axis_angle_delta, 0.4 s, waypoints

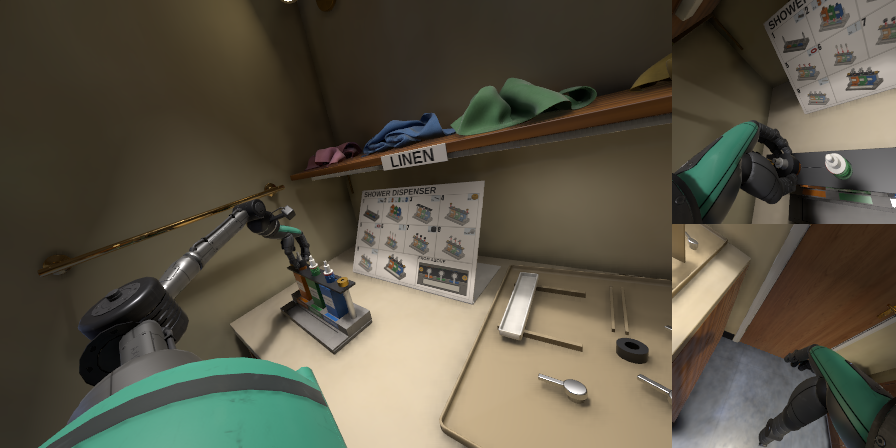R 448 -217 94, 0 0 -100, 100 1 0, 96, tips 15 -12 123, 21 106 124, 4 106 125, -13 107 122, -28 104 102. L 289 806 156, 0 -2 -100, -75 -67 1, 26, tips 15 -26 124, 24 -67 125, 6 -68 125, -10 -42 56, -22 -42 51. Base. Head 67 9. Camera 177 86 437, 32 91 -27, 88 -39 -27

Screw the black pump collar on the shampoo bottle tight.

right position: -0.1 0.0 0.0; rotation: -0.08 0.05 -1.00 0.5
left position: 0.1 0.0 0.1; rotation: 0.02 -0.05 -1.00 27.6; gripper: 2.5; thumb: 0.1 0.0 0.0; index: 0.0 -0.1 0.0; middle: 0.0 -0.1 0.0; ring: 0.1 0.1 0.0; little: 0.0 0.0 0.0
base: 0.0 0.0 0.1
head: -0.1 0.0
